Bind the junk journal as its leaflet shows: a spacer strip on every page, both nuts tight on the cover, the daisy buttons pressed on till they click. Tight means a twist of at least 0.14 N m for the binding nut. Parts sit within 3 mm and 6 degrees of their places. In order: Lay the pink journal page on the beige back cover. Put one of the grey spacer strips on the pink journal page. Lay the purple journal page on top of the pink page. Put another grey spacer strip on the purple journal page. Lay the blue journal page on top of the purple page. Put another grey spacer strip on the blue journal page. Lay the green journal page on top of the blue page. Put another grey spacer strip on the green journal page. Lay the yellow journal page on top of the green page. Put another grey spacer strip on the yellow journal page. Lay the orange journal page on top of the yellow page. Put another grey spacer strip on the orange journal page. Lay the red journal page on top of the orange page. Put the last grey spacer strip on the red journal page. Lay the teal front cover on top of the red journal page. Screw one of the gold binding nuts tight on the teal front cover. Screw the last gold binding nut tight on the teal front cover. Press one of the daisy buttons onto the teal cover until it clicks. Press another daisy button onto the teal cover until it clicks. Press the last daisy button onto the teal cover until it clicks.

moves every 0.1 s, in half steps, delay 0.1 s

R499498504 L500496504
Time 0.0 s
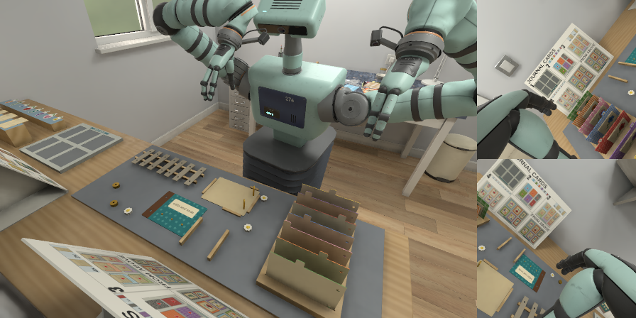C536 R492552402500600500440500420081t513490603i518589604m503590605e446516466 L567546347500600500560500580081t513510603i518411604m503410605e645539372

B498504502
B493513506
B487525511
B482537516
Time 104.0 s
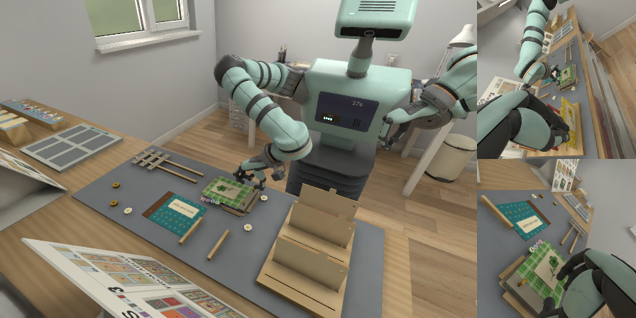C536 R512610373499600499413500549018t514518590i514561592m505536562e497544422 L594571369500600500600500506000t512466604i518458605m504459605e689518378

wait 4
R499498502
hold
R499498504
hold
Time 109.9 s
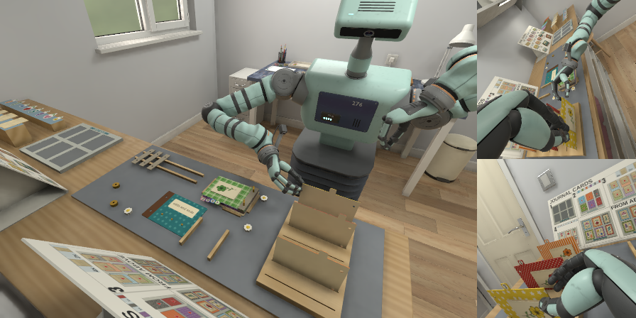C536 R546604366582534454452499413018t513524604i517554606m504554606e479598466 L594571369500600500600500506000t512466604i518458605m504459605e689519378

R506500500500500500500i500494499m500494499e508518495
Rt500504500i500494499m500494499e506512500
Rt500504500i500495500m500494500
Rt500504500i500496500
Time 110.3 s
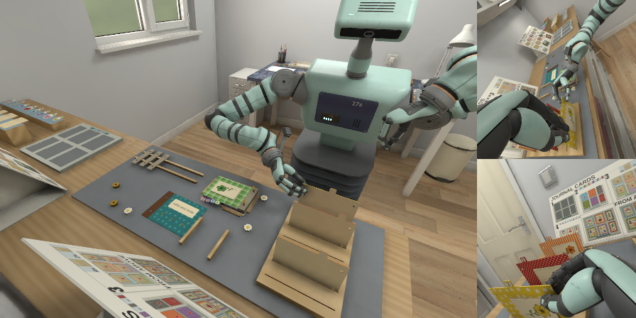C536 R548605365582534454452499412007t513527604i517547605m504547605e481603465 L594571369500600500600500506000t512466604i518458605m504459605e689519378

Rt500504500i500496500m500497500
Rt500505500
Rt500501500i500499500
Rt501513495i499492496m500494497
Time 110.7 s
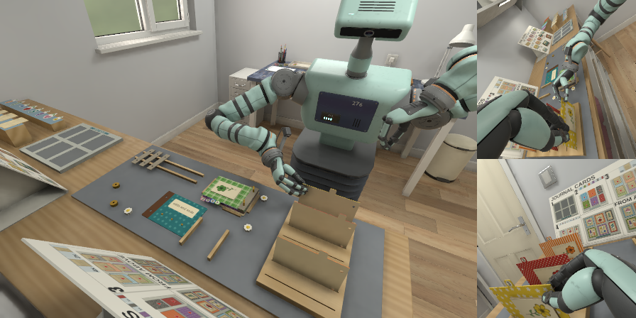C536 R548605365582534454452499413000t513531605i518543605m503543606e482604465 L594571369500600500600500506000t512466604i518458605m504459605e689519378

R502494501t503525487i498483491m501490494
R502478501t505533480i498478487m501487492
R497460503i498479487
R481446512503500499500m499487493
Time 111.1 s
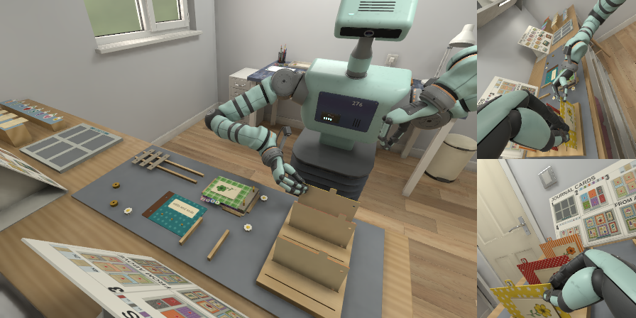C536 R548603365582534454452499413000t513534604i518541605m506542605e481603464 L594571369500600500600500506000t512466604i518458605m504459605e689519378

R462442522508500497500
R437454532512500496500e468420550
R419468540515502495500e473410571
R411474543517502494500
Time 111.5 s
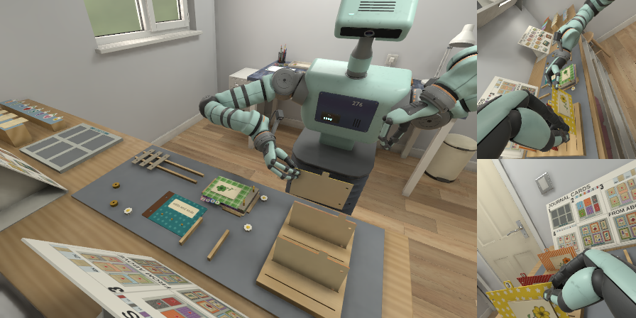C536 R539592369583535456451505413000t513534604i518541605m503541605e475589470 L594571369500600500600500506000t512466604i518458605m504459605e689519378

R410476541520502493500
R416482530523504490500
R426492521528504487500
R437498513533504487500
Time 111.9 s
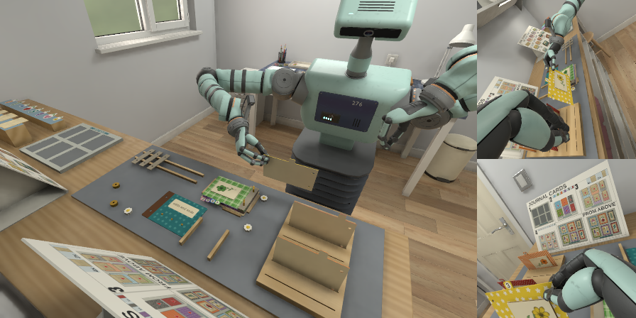C536 R522588377583536459450518415000t513534603i518541605m503541605e473567486 L594571370500600500600500506000t512466604i518458605m504459605e689519378

R447504510535504487500
R452506508535504487500
R454504508533504487500
R454506508533504487500
